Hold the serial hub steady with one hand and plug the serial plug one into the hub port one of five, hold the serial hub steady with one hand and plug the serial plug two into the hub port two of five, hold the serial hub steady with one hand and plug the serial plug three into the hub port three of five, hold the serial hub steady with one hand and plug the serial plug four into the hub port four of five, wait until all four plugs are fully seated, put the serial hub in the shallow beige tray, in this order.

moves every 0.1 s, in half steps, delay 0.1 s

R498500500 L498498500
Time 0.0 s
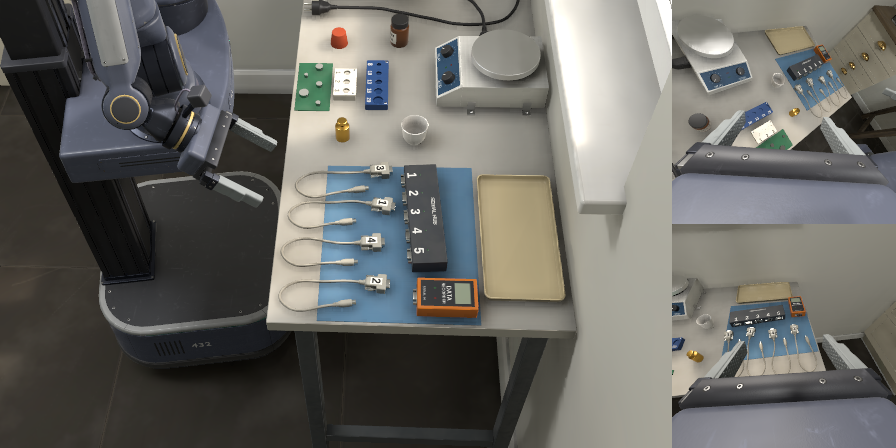C554 R469740452582555486488493401110e414639496 L501735564534568435438465430110e425644623

B500498495
B499494483
L500500498 B497489467
B496484452
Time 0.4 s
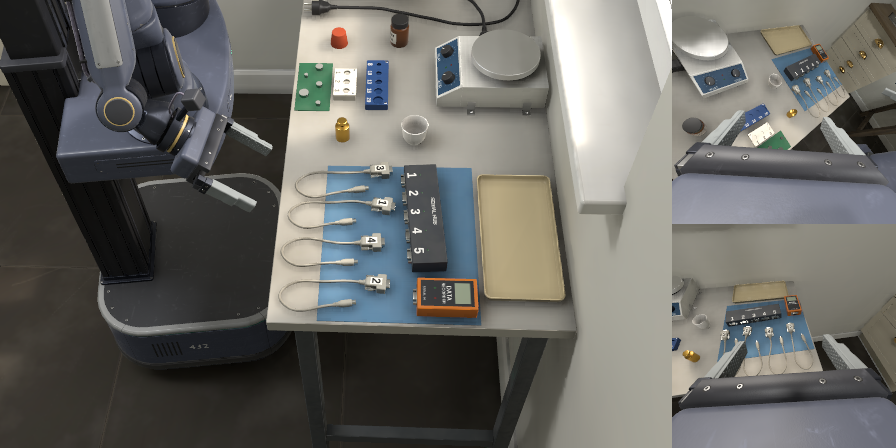C554 R464740446581555482483493402110e411639492 L501735556531568433434465434110e428644619

B495481441
B494479435
B494478433
B494479434
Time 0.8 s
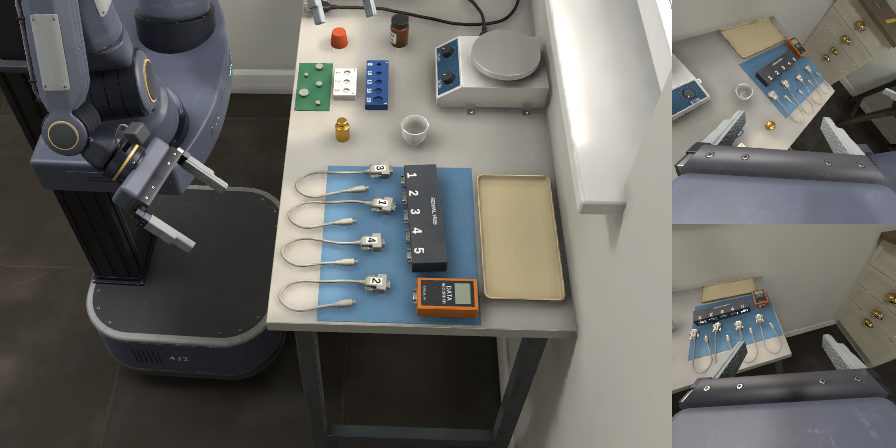C554 R442740426576555466464493407110e399639482 L500735527517568429423465447110e440644602

B495481443
B496485454
B498490469
B499495484
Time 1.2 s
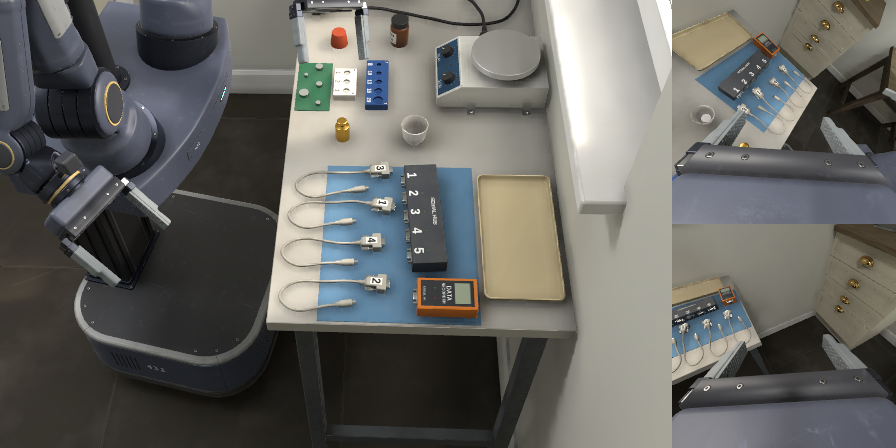C554 R423740413571555456451493413110e389639475 L495735505507568427416465459110e447644589

B500497490
B501493480
B502488464
B503483450
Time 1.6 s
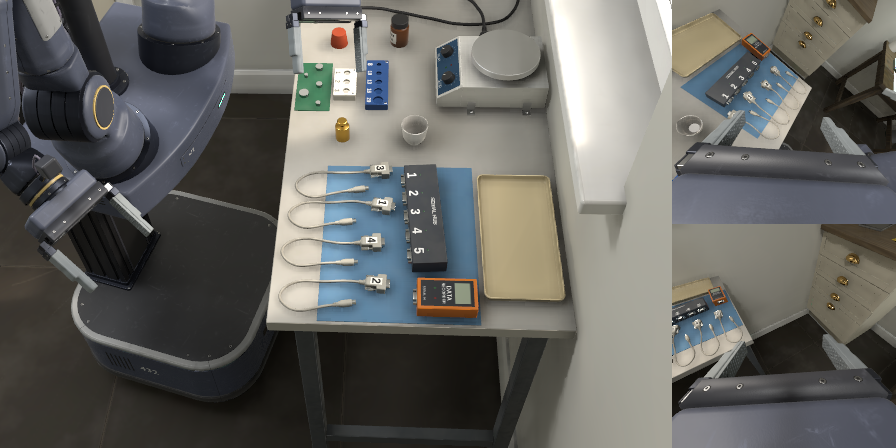C554 R415740409568555451445493417110e385639473 L493735496502568427413465465110e450644582

B503480441
B503478434
B503478433
R498498500 B502479438
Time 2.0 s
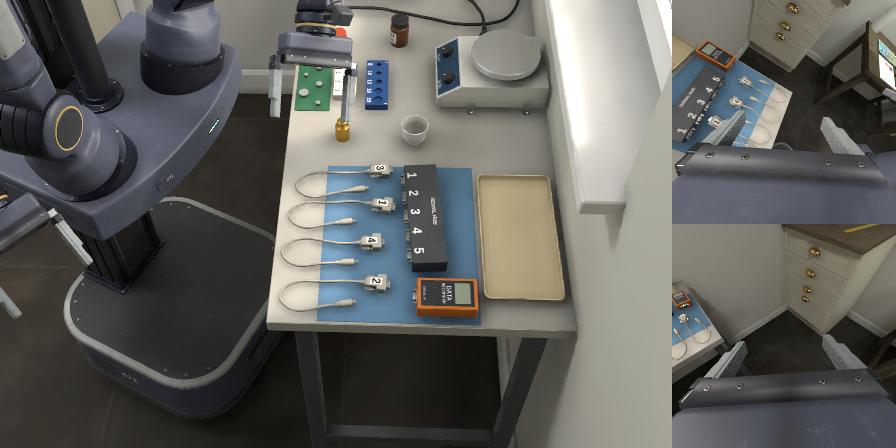C554 R390740397557555439430493429110e373639466 L483735468488568428408465482110e458644561

B502481445
B502486458
B502491472
B501496488
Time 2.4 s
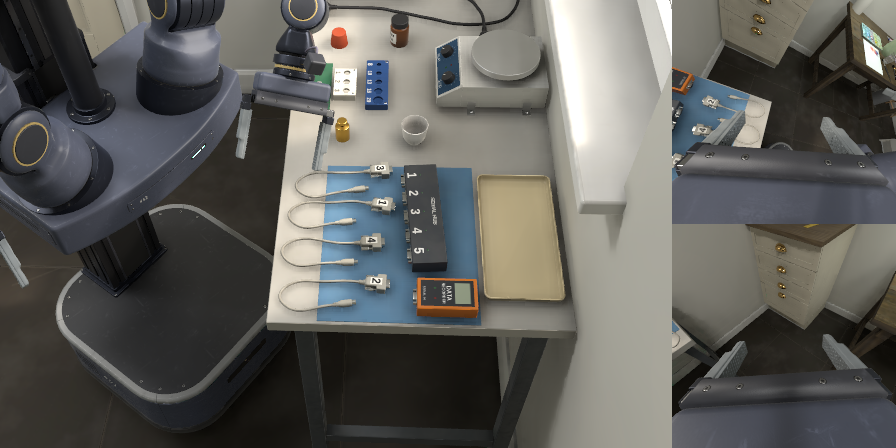C554 R371740392548555432421493438110e364639463 L473735449479568430407465494110e461644545

hold
hold
hold
hold
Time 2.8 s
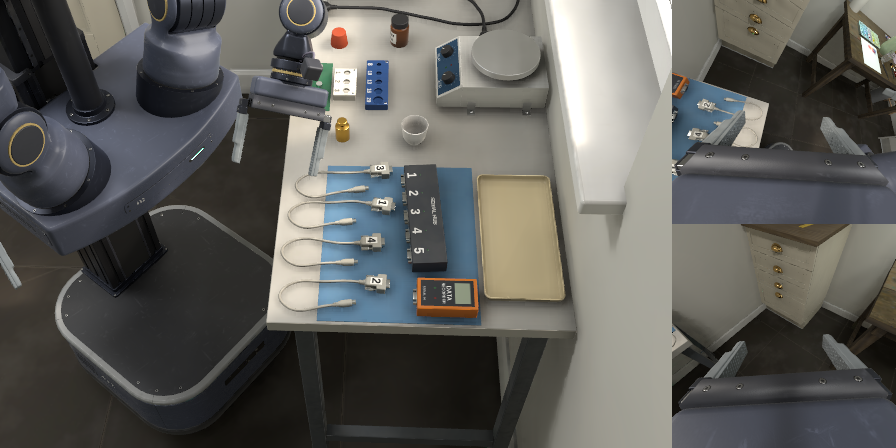C554 R371740393548555432421493439110e363639463 L473735449478568430407465495110e461644545

R523508503506492499460 L518512508501500496469
R548518505513486495460 L541528517502502493500
R572526507521480493460 L559542525506502490500
R585530510523474494500 L570548526505502486500
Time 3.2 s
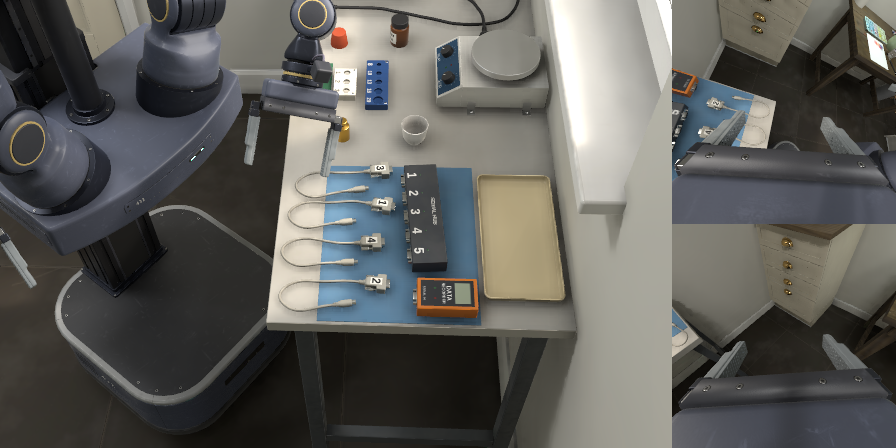C554 R381744393556559442427502431107e360639460 L481741452481571432405469495107e464646543

R594530516524472496460 L575550529505502486500
R600528521524470496460 L577552531507502486500
R602524529522470499466 L577552531507502486500
R601522533519472504500 L575550531505502486500
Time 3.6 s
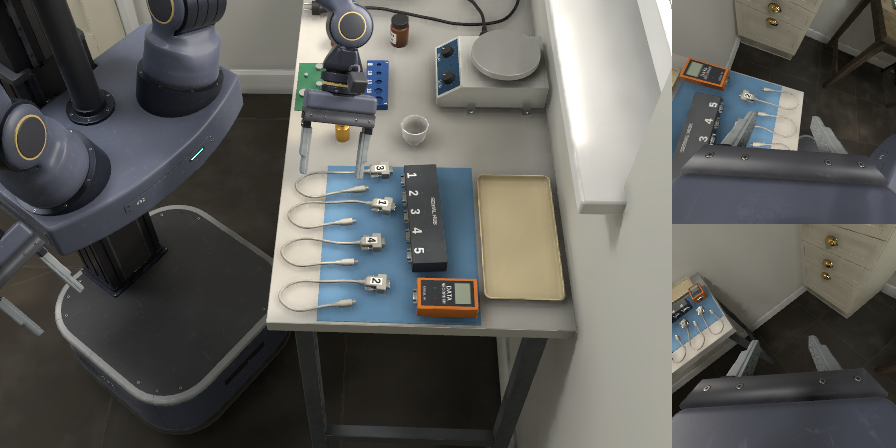C554 R403750398567567468444517418056e352641449 L498752459487575435402479496079e473650538

R600518540515472505500 L576548533505502486500
R601514544514472505500 L577548531507502486500
R600510546510474506500 L579548530507502486500
R596508549508476506500 L579548530505502486500
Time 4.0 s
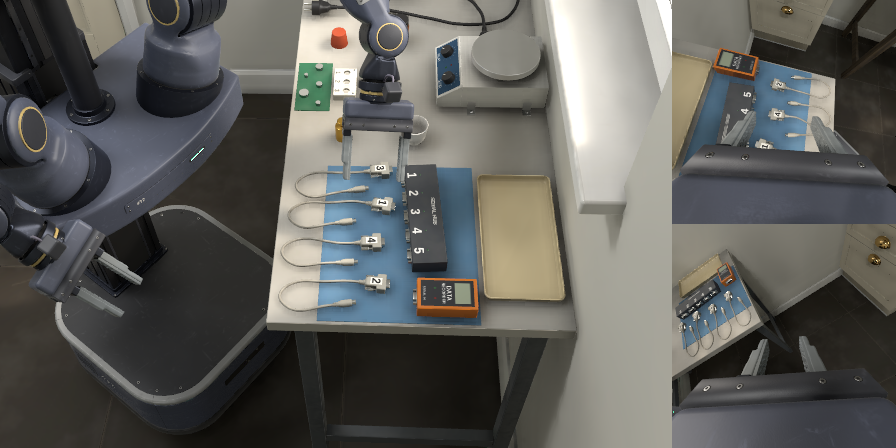C554 R425754407568572489461523411044e350645434 L515763465493579439401490497079e482656535

R593506554506478507500 L573544530505500486500
R592502556503480505500 L566540527505500486500
R591500560503482503500 L553530522504502491500
R587500561501484504500 L534520514502502493500
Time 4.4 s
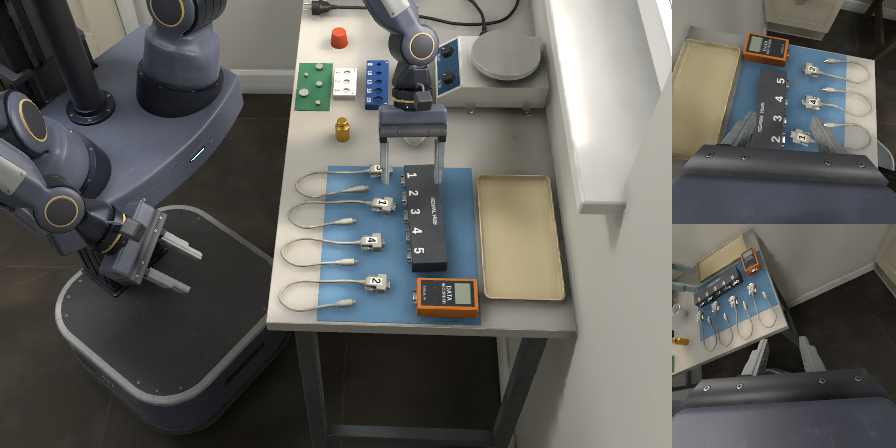C554 R446755419565576502474525407044e357651417 L530772471499581442400498498079e490663533

R583500564499484504500 L516508506
R584500566499486502500
R582500569499490502500
R578502570497492503500 L498498500
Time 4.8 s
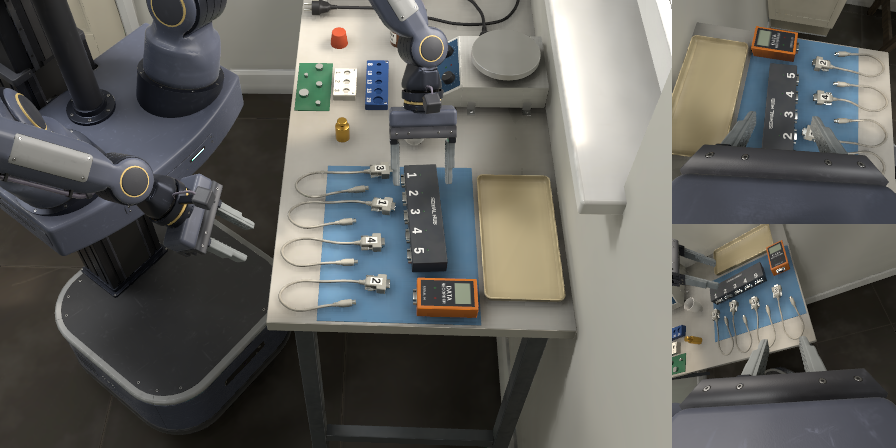C554 R465756434562578508483523404044e374658406 L532774472501582442400500499079e491664533

R577504572496492501500
R578506576496492501500
R573510573494496501500
R575516574494498499500
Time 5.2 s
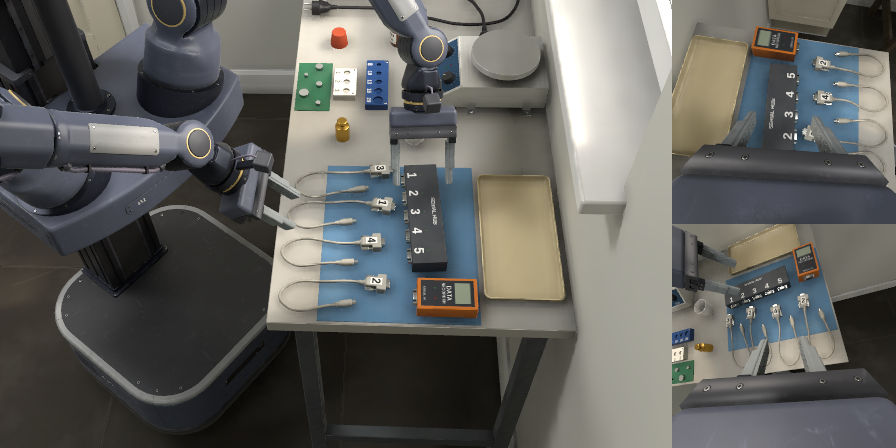C554 R483758450560579509488520403044e397665406 L532774472501582442400500499079e491664533

R572522569493500498500
R570526568491502498500
R572532567489504498500
R570540559487506497500
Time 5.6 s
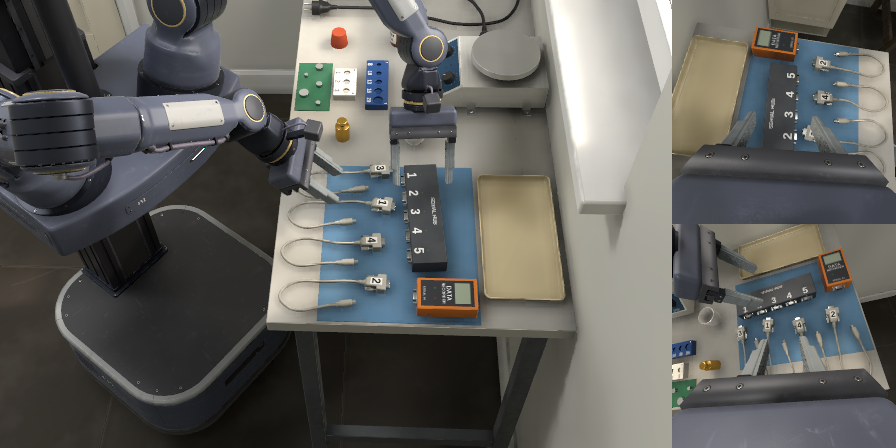C554 R499764466561579503487513402044e420674416 L532774472501582442400500499079e491664533

R566548552485506495500
R562550543483506496500e577556566
R548542530486506495500
R530530515491506496500
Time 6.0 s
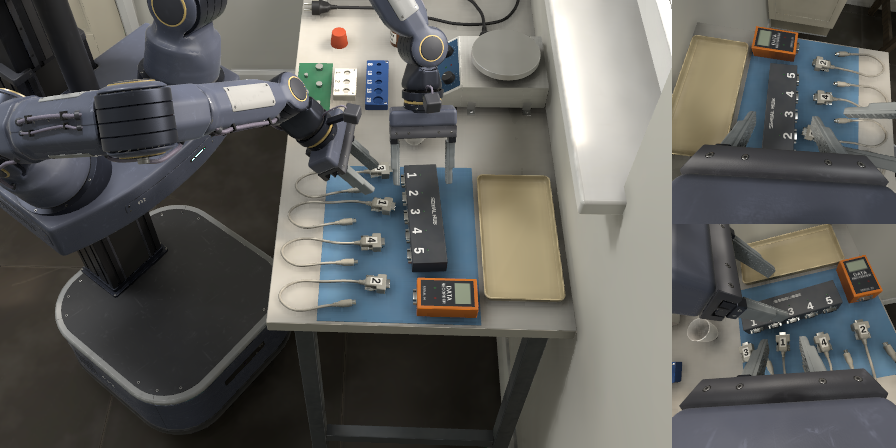C554 R513775476562578491482502402044e437685430 L533774472501582442400500499079e491664533

R514514505493504498500
hold
hold
R498498499
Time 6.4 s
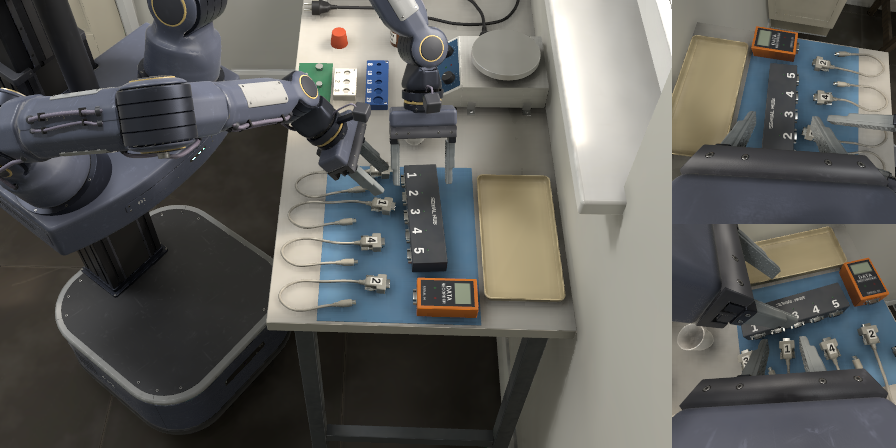C554 R515777477563577487481500402044e439687433 L532774472501582442400500499079e491664533

hold
hold
R496498499 L496496499
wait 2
R498498499
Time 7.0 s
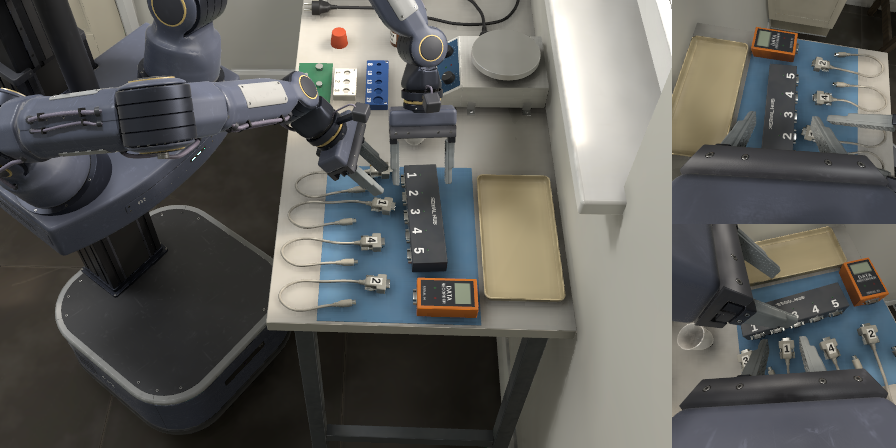C554 R515777477563577487481500402044e439687433 L532773472501582442400500499079e491664533

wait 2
L501522498
L505546495
L505548497502498500500
L503538497
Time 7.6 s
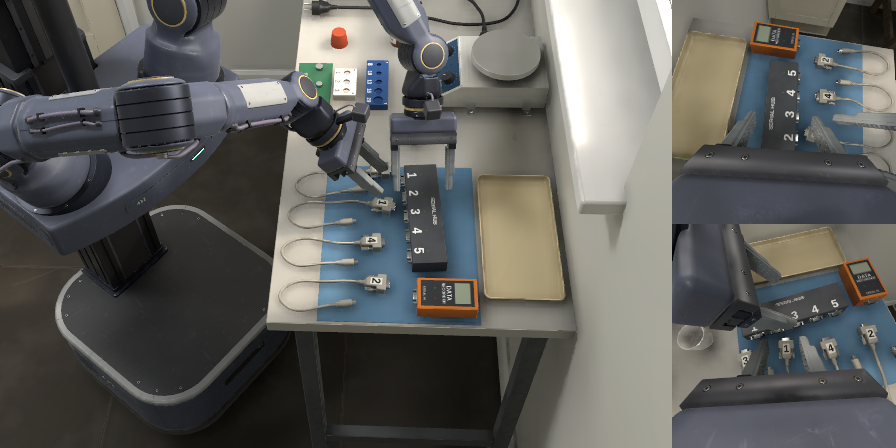C554 R515777477563577487481500402044e439687433 L533780471501582443400500499079e496669532

L500520498
L498506500
L498498500
hold
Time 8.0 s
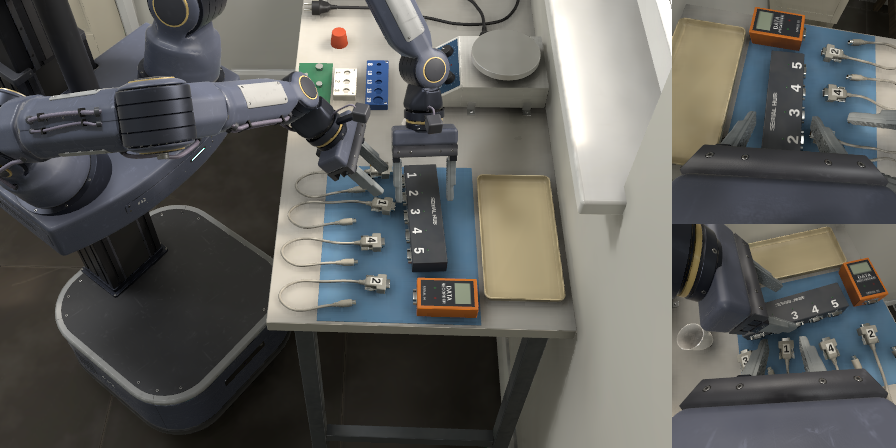C554 R515777477563577487481500402044e439687433 L534784471501582443400500498079e497671532

L498500500
L498508500
L498516500
L498518499
L498514499
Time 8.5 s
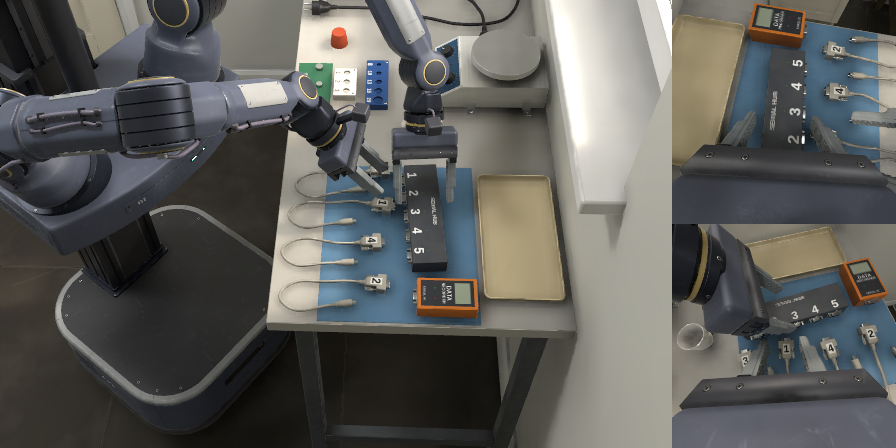C554 R515777477563577487481500402044e439687433 L534787471501582443400500498079e499674532

L498508500
hold
hold
L496496499500500500460
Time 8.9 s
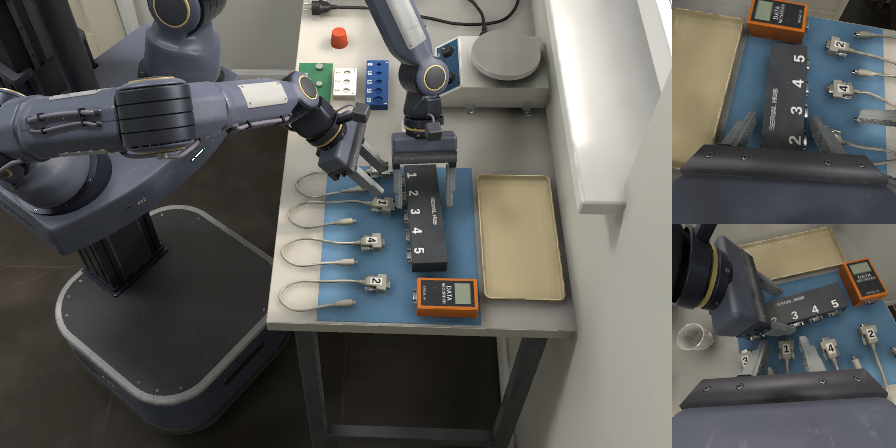C554 R515777477563577487481500402044e439687433 L534789471501582443400500498079e500675532

L496498499500500500460
L498498500500500500460
hold
L498498500500500500460
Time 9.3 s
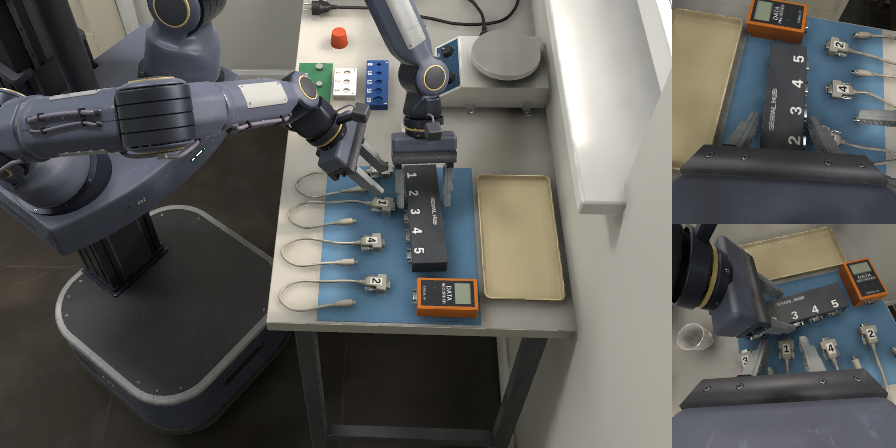C554 R515777477563577487481500402044e439687433 L534789471501582443400500498060e500675532

L496498499500500500460
L496498499500500498490
L498498499500500500490
L498498499500500500490
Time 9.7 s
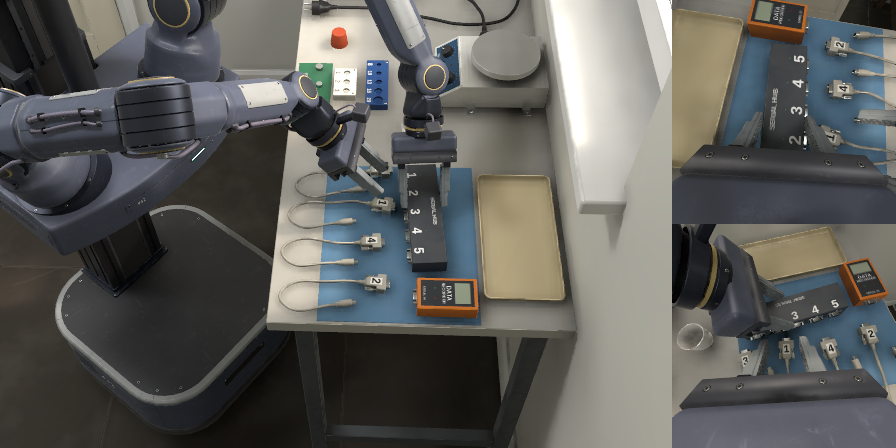C554 R515777477563577487481500402044e439687433 L534789471501582443400500498060e500675532

hold
hold
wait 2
L498498490
L498498482
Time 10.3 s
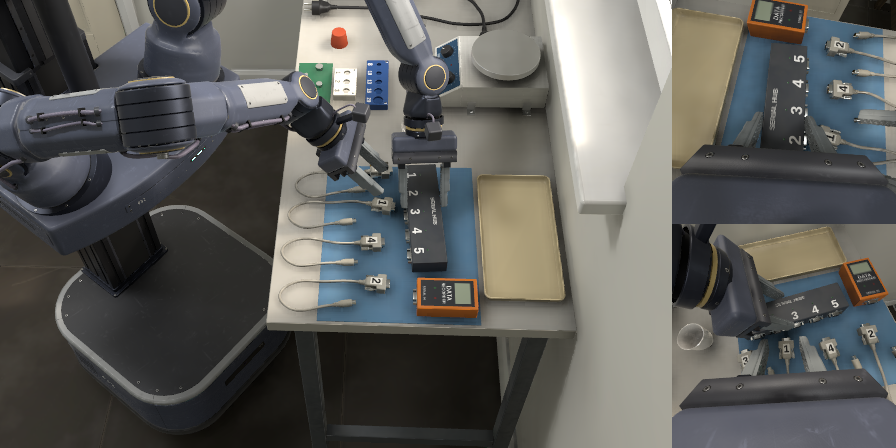C554 R515777477563577487481500402044e439687433 L534789471501582443400500498060e500675531

L498498484
hold
hold
R500522500500500500494
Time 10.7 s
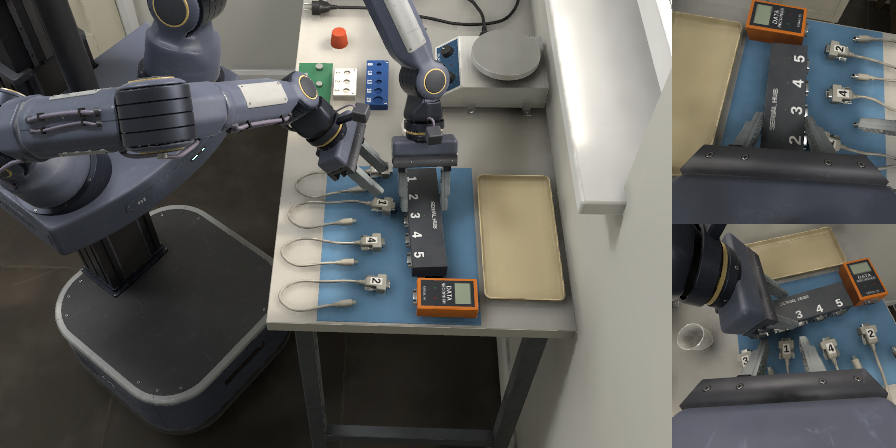C554 R515777477563577487481500402044e439687433 L534789469501582443400500498060e500675530

R503548497
R503552497
R503540497501502498500
R500520500
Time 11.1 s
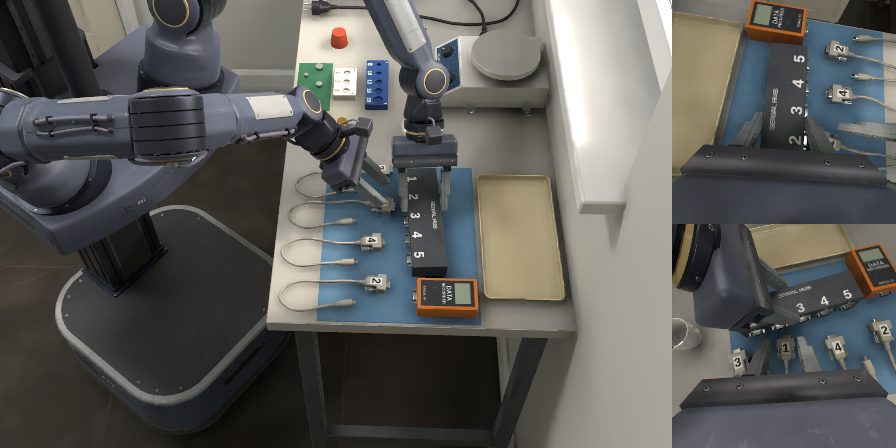C554 R516787476563577487480500402038e442694434 L534789469501582443400500498060e500675530

R498504500500500500500
hold
hold
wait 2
R498510499
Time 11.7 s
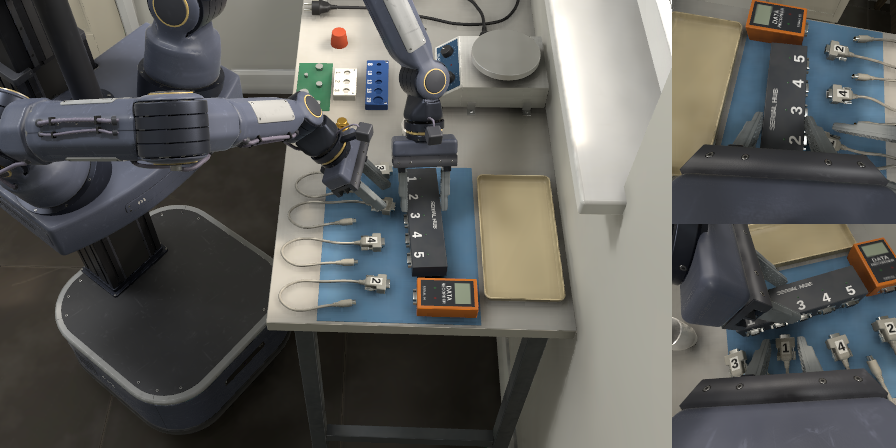C554 R516788476563577487480500402038e443694434 L534789469501582443400500498060e500675530

R498522499
R498526499
R498520500
R498510500
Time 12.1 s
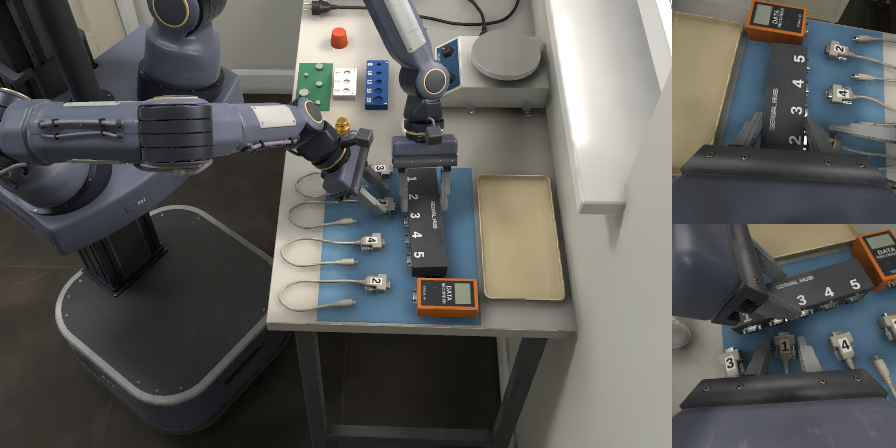C554 R516792476563577487480500402038e444698434 L534789469501582443400500498060e500675530

R496502499
hold
R498498499500500500462
hold
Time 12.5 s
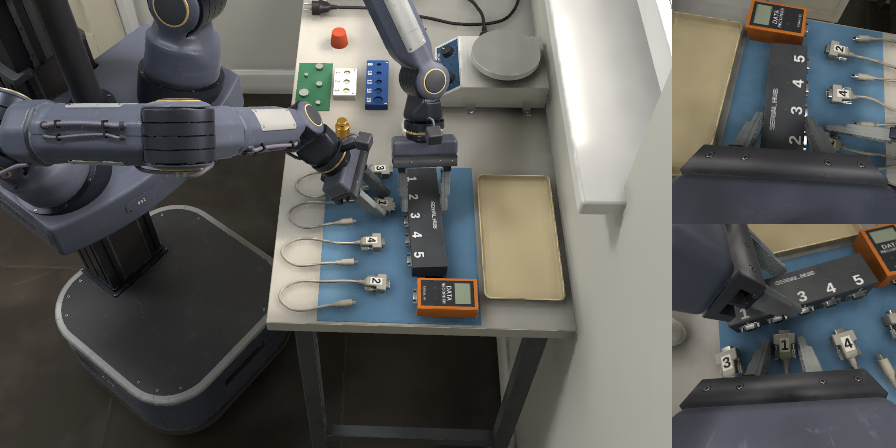C554 R516793476563577487480500402038e444698434 L534789469501582443400500498060e500675530

hold
hold
hold
hold
R495470497
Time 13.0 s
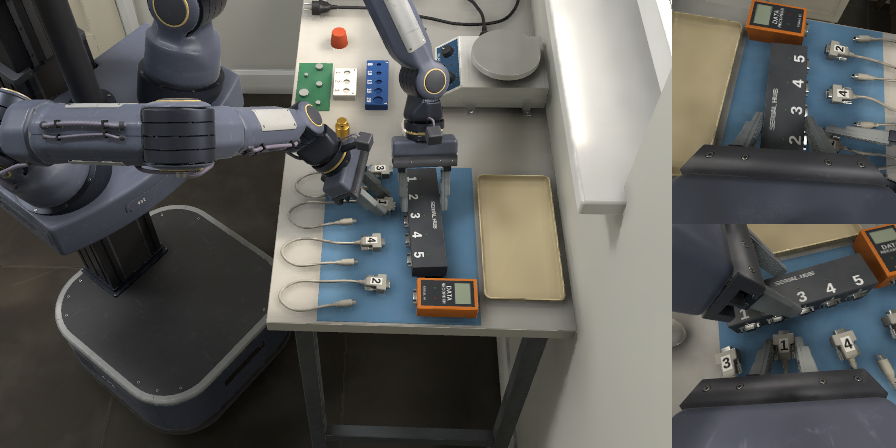C554 R516793476563577487480500402030e444698434 L534789469501582443400500498060e500675530

R492442494500500498500
R491438490499494486500
R491450488498486474500 L499498496
R490460484496484468500 L510498498
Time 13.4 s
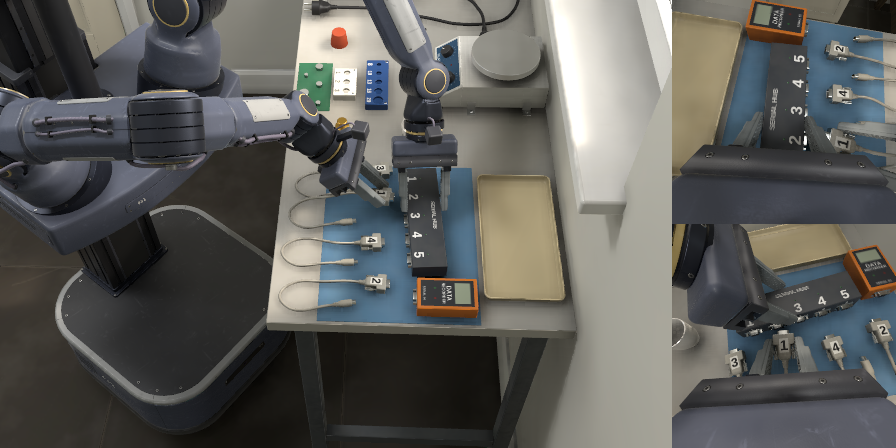C554 R515783475568572489483501401030e440691430 L534789469501582443400500498060e500675530

R488462482496482468500 L520498497
R488462482496482468500 L525498500
R486466485499484469500 L519498502
R489472488498488474500 L511498502
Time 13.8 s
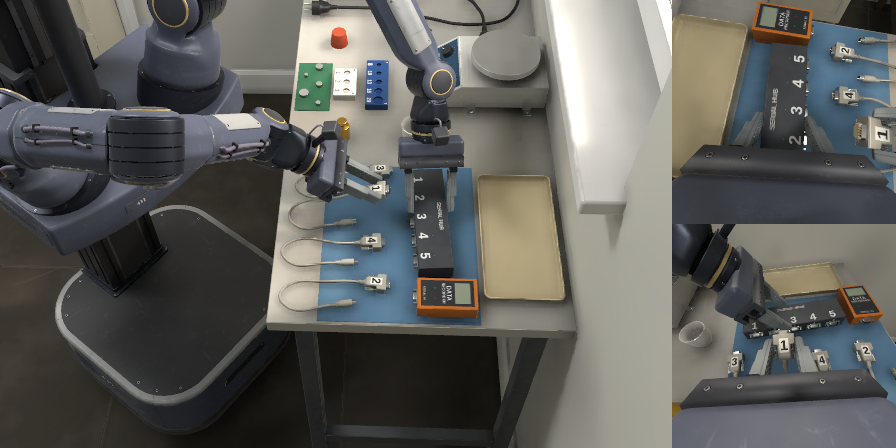C554 R513775471584554497497501400030e435692419 L538789468501582443400500498060e501676529

R492480492498490482500
R493490498
hold
hold
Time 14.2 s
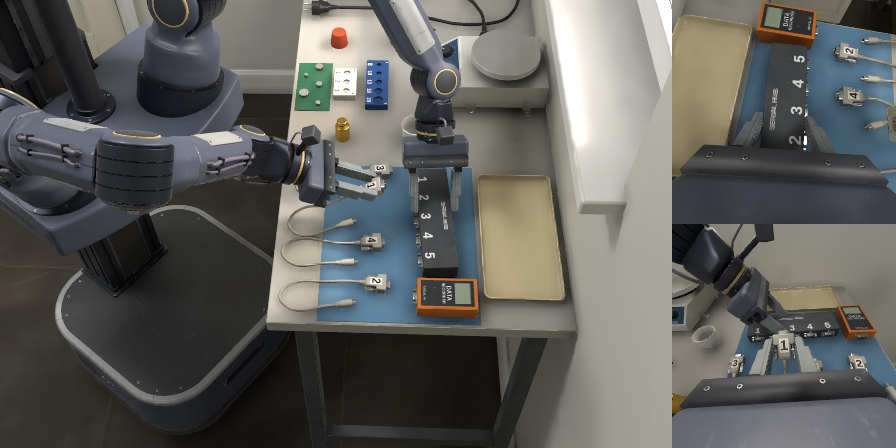C554 R511772469590544502502500400030e433694416 L538789468501582443400500498060e501676529

R507510513500500508500
R517522529499500521500
R524532541499500529500
R526536547500500535500
